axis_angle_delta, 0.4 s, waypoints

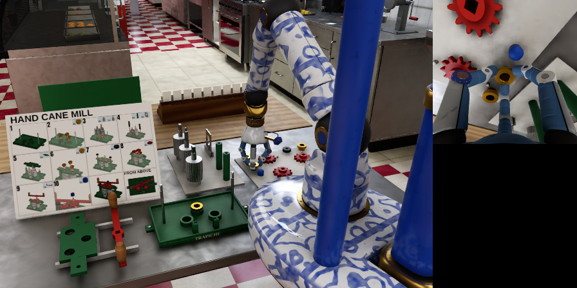R 494 -122 29, 0 -1 -100, 23 97 -1, 27, tips 0 -22 146, 19 11 146, -19 11 145. Base. Camera -417 630 689, 75 -49 -44, -55 -83 -1

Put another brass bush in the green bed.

position: -0.1 0.2 2.1; rotation: -0.13 0.69 0.71 0.3; gripper: 1.2; thumb: 0.0 1.5 -0.7; index: -1.9 -1.1 -1.1; middle: 1.9 -1.1 -1.1
base: -0.1 0.0 0.0
